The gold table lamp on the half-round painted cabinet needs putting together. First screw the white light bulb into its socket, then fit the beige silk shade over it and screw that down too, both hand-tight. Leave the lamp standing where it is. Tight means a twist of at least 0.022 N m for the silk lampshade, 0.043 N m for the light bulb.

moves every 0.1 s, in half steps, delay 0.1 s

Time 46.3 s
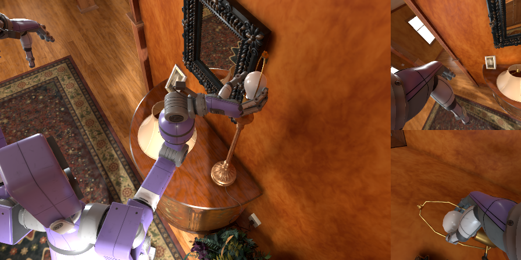C560 R543633369574475562564500423060t515509625i521583626m504584625r487579622e486721359 L380650411500600500481500402096t515512623i521394624m504394625r487393622e343662359

Rr500510500
hold
hold
R504500498500484500500
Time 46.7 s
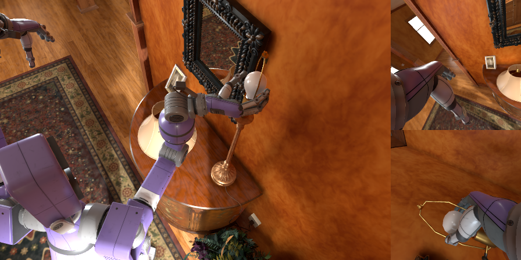C560 R543633369574475562564500424068t515505625i522588626m504588625r487589622e486721359 L380650411500600500481500402096t515512623i521394624m504394625r487393622e343662359

R507500495500456500500
R511500493502436501500
R510500490500432500500e517472494
R511500493500432500500e525464489
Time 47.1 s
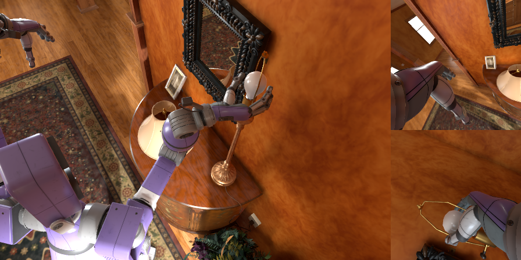C560 R543633369550474583586501449068t515505625i522589626m504589625r487590622e486720359 L380650411500600500481500402096t515512623i521394624m504394625r487393622e343662359

R512500495500432500500e527456485
R513500498500432500500
R513500498500432500500
R512500500500430500500
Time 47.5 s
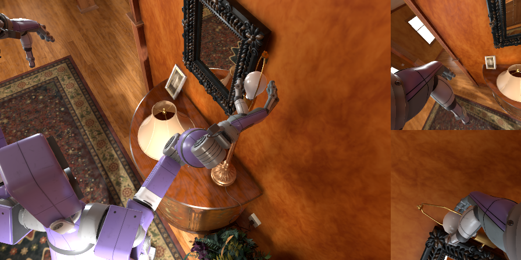C560 R544633368505474597600500495068t515505625i522589626m504589625r487590622e491711356 L380650411500600500481500402096t515512623i521394624m504394625r487393622e343662359

R513500501500430500500t500499500i499502500m500499500
R511500501500448500500t500505500i499496500m500495500r500495500
Rt500509500i500490500r500490500
Rm500495500r500495500
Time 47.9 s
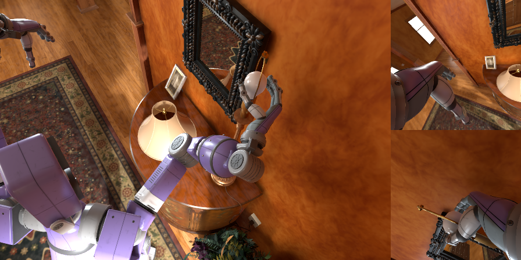C560 R545633368464474590593500537064t515507625i521587626m504586625r487587622e498700350 L380650411500600500481500402096t515512623i521394624m504394625r487393622e343662359

Rt500503500i500497500m500495500r500495500
Rt500499500m500499500r500495500
Rt501504499i500497499
Rt501505499
